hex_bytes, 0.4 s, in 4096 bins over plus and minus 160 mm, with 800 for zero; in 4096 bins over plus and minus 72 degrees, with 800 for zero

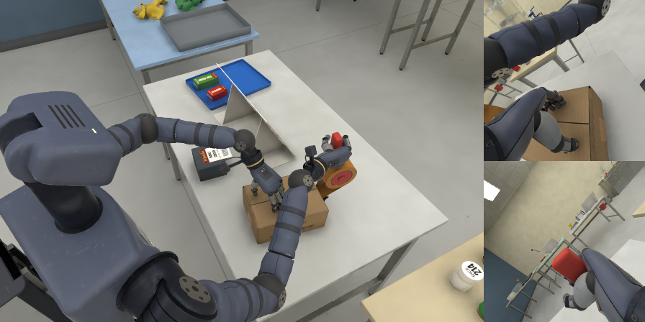R 279 725 757, 15 1 99, 99 -4 -15, 0, tips -6 22 121, 20 35 75, 5 31 74, -8 22 71, -18 26 84. L 52 902 628, 1 100 0, -72 1 70, 71, tips 14 -4 124, 21 -90 126, 4 -90 126, -13 -91 122, -27 -91 109. Base. Camera 1024, -2 75 67, 100 3 0

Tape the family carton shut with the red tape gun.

80E7F47FA800800800FFF8008008008008008008008008008008008007FE7EE7CC8008008008008008003928008008008008008007F77ED7FB800800800800800800800800800
